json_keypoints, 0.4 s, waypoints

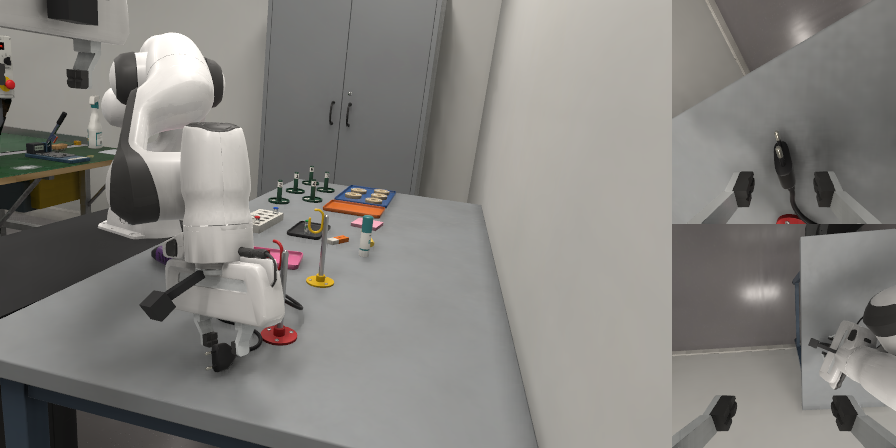R 508 -408 358, 0 0 -100, 0 100 0, 80. L 615 -243 37, 18 -15 -97, -91 36 -23, 50. Camera 901 -771 369, -26 93 -26, 95 30 10
{"right": {"points": [507.9, -408.0, 478.0, 507.9, -458.0, 358.0, 508.0, -358.0, 357.9]}, "left": {"points": [593.2, -224.7, 153.5, 583.7, -230.1, 29.0, 647.2, -255.1, 44.9]}}

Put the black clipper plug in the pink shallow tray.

{"right": {"points": [508.0, -408.3, 477.8, 507.9, -458.3, 357.8, 508.0, -358.3, 357.8]}, "left": {"points": [594.1, -230.1, 135.5, 586.4, -236.2, 10.9, 649.2, -262.0, 27.9]}}
